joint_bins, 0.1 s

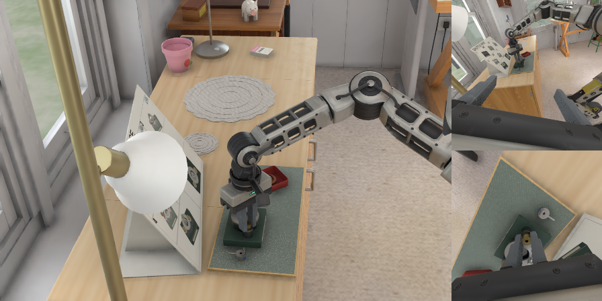R joints -63 139 48 75 -64 74 -107, 531 -315 71, 1 0 -100, 77 64 0, 15. L joints 42 48 -6 99 -56 88 -71, 425 202 253, 5 -96 -27, -90 7 -44, 110. Torso joints 218. Base. Camera 487 714 1015, 7 -81 -58, -100 -4 -5

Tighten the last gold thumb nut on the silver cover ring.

131 130 122 128 132 126 165 0 128 128 128 128 128 128 128 255 128 128 128 128
